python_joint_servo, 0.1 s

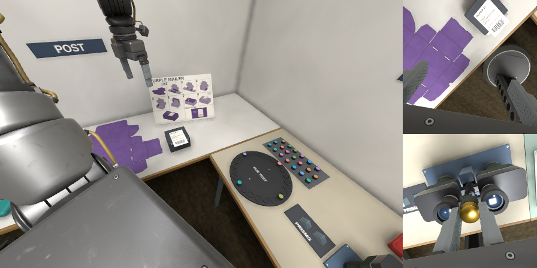R joints 136 60 -128 137 -77 18 -167, 366 -382 1066, 0 0 -100, -52 -85 0, 24. L joints -3 142 2 102 -73 50 112, 372 528 1269, 0 0 -100, 0 -100 0, 110. Torso joints 764. Base. Head 37 44. Camera 116 49 1464, 58 44 -69, 60 -80 0
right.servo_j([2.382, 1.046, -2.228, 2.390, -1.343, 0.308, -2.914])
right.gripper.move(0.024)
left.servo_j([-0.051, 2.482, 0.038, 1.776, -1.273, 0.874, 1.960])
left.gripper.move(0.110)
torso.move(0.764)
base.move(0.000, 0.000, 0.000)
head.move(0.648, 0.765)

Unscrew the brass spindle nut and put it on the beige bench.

right.servo_j([2.386, 1.046, -2.227, 2.389, -1.346, 0.314, -2.914])
right.gripper.move(0.039)
